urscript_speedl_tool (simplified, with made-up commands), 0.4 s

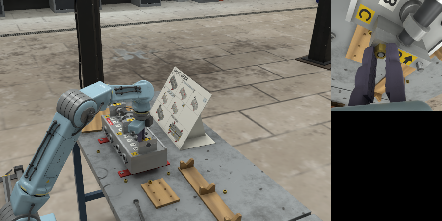R -86 741 1289, -1 100 -1, 38 1 92, 12. Base. Camera 922, 1 43 90, 100 -1 0

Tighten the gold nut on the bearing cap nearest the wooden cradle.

speedl(in_tool([-0.010, -0.005, 0.001, -0.01, 0.02, 2.02]), a=5)
rq_move(254)
set_base([0.000, 0.000, 0.000])
